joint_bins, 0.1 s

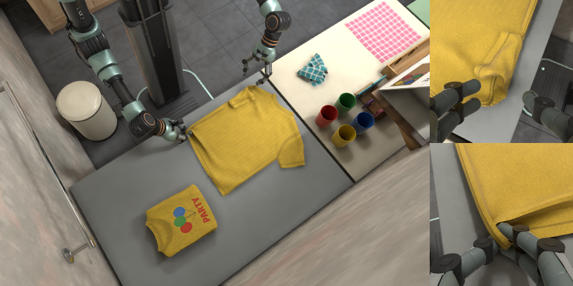R joints -11 4 87 41 -70 3, 370 -131 26, 15 57 -81, 97 -26 0, 0, tips 0 -6 145, 12 3 147, -12 5 148. L joints -22 19 105 48 -69 19, 336 212 78, 19 -49 -85, -93 -37 0, 46, tips 0 32 145, 12 -31 147, -12 -31 146. Torso joints 874. Base. Camera 801 -300 1197, -27 19 -94, 56 83 1

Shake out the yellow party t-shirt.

128 128 128 128 128 128 0 128 128 128 128 128 128 128 128 128 132 122 131 117 116 126 92 128 128 128 128 128 128 128 128 128 128 128 128 128
